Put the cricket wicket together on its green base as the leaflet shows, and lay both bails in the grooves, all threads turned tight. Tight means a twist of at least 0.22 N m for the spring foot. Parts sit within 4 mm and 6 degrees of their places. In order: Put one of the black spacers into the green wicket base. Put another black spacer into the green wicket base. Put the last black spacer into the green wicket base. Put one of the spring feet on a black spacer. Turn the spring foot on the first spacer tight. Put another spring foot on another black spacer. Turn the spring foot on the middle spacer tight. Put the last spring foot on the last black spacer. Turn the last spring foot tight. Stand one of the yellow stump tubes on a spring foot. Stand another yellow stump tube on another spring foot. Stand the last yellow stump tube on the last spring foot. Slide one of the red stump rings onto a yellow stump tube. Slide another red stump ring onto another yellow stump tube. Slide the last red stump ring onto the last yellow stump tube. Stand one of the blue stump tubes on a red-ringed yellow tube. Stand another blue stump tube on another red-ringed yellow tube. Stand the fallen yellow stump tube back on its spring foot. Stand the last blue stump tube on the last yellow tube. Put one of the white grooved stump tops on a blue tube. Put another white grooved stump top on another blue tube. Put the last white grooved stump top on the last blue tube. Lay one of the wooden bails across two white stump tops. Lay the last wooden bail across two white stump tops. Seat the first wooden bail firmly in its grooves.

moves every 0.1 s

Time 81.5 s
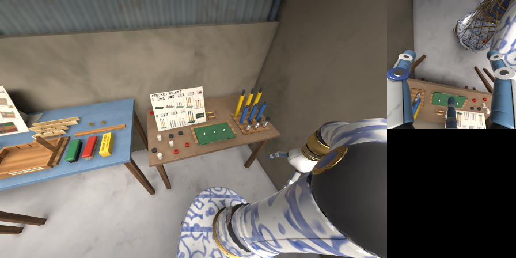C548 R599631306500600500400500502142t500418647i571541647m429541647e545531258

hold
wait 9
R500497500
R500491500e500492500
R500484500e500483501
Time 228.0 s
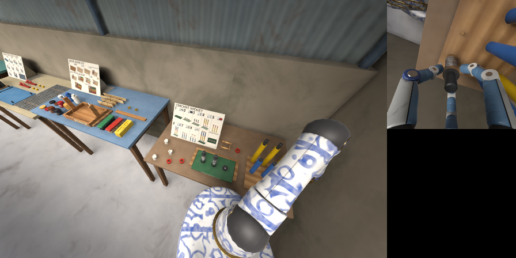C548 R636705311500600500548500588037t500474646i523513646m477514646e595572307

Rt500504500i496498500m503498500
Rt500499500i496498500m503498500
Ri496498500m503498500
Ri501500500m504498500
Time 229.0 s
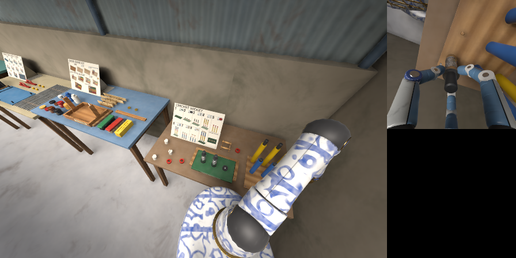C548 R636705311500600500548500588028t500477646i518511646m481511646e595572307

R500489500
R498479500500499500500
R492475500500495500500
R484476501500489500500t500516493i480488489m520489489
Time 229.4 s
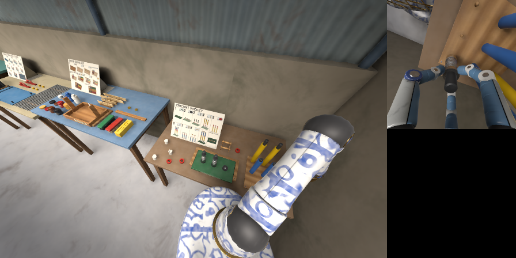C548 R634698311500600500543500590028t500477646i518511646m481511646e592567306

R470479504500482500500t500518492i478486487m522487487
R458483506500476500500t500520490i475485484m525486484
R451486508500471500500t500521489i474485483m526485483
R449488509499468501500m525485484
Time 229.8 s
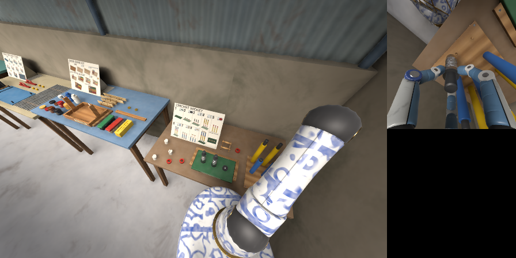C548 R617691314501600501507499600027t500477646i518511646m482511646e583556303

R448490513499466501500
R449491516499466501500
R450492520500465500500
R452493523500465500500
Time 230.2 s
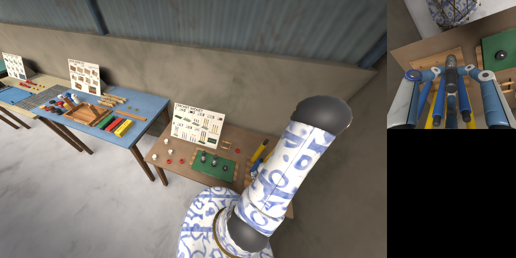C548 R595687321501600500458500591027t500478646i518511646m482511646e572549302

R454495526500464501500
R454496529499464501500
R458496532500465501500e473500512
R460497535500465500500e475502512
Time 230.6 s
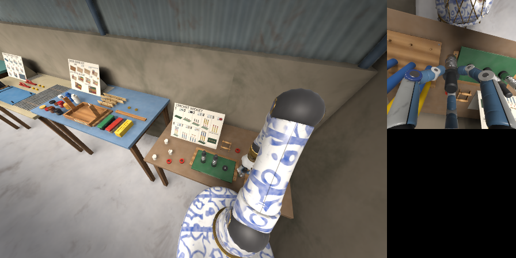C548 R577686334500600500418500557027t500478646i518511646m482511646e560548306

R462499538500467500500e480505513
R464500540500468501500e484508514
R467502540500470501500
R471504538501474500500
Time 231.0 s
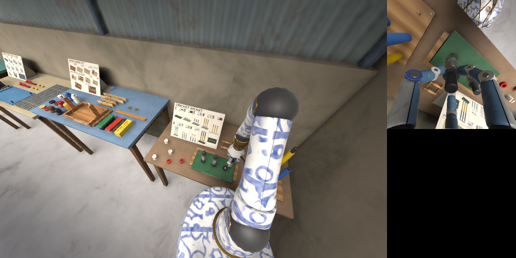C548 R562687351500600499401500514027t500478646i518511646m482511646e552551313

R478507530501480500500
R486508519501487500500
R493505509501493500500
hold
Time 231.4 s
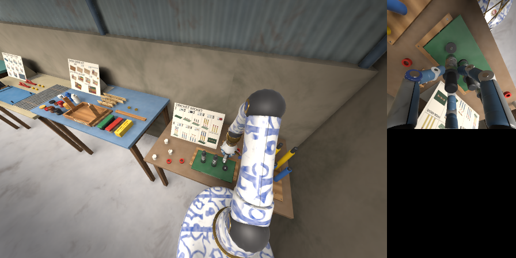C549 R556690358501600500400500497027t500478646i518511646m482511646e550555318

R500499500
hold
hold
hold
R504502494
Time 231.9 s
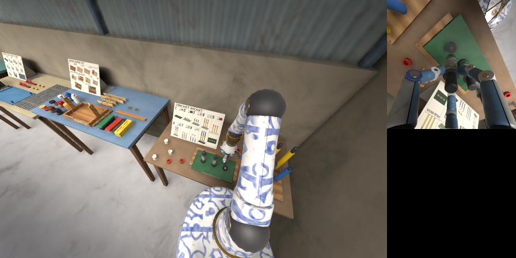C548 R556690358500600500400500497027t500478646i518511646m482511646e550555318

R508506488499500501500
R509510487
R507512490
R503512494
